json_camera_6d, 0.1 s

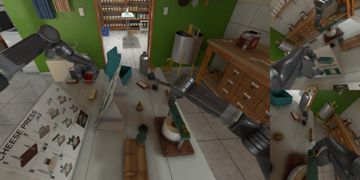R 203 65 693, -1 77 63, 34 -59 73, 11, tips 12 34 124, 23 55 125, 6 65 125, -10 43 56, -22 42 51. L -222 -52 596, 0 78 62, -95 18 -23, 31, tips 15 -24 124, 23 -70 125, 6 -70 125, -10 -40 66, -22 -40 59. Base. Camera 667, 0 -78 -62
{"right": {"position": [0.203, 0.065, 0.693], "rotation": [-0.942, -0.221, 0.253, 0.336, -0.592, 0.732], "gripper": 0.011, "thumb": [0.012, 0.034, 0.124], "index": [0.023, 0.055, 0.125], "middle": [0.006, 0.065, 0.125], "ring": [-0.010, 0.043, 0.056], "little": [-0.022, 0.042, 0.051]}, "left": {"position": [-0.222, -0.052, 0.596], "rotation": [0.297, 0.593, -0.749, -0.955, 0.184, -0.234], "gripper": 0.031, "thumb": [0.015, -0.024, 0.124], "index": [0.023, -0.070, 0.125], "middle": [0.006, -0.070, 0.125], "ring": [-0.010, -0.040, 0.066], "little": [-0.022, -0.040, 0.059]}, "base": [0.000, 0.000, 0.000]}

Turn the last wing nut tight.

{"right": {"position": [0.203, 0.065, 0.693], "rotation": [-0.939, -0.225, 0.259, 0.343, -0.590, 0.731], "gripper": 0.012, "thumb": [0.012, 0.034, 0.123], "index": [0.023, 0.056, 0.124], "middle": [0.005, 0.066, 0.125], "ring": [-0.010, 0.043, 0.056], "little": [-0.022, 0.042, 0.051]}, "left": {"position": [-0.222, -0.052, 0.596], "rotation": [0.297, 0.593, -0.748, -0.955, 0.183, -0.234], "gripper": 0.031, "thumb": [0.015, -0.024, 0.124], "index": [0.023, -0.070, 0.125], "middle": [0.006, -0.070, 0.125], "ring": [-0.010, -0.040, 0.065], "little": [-0.021, -0.040, 0.059]}, "base": [0.000, 0.000, 0.000]}
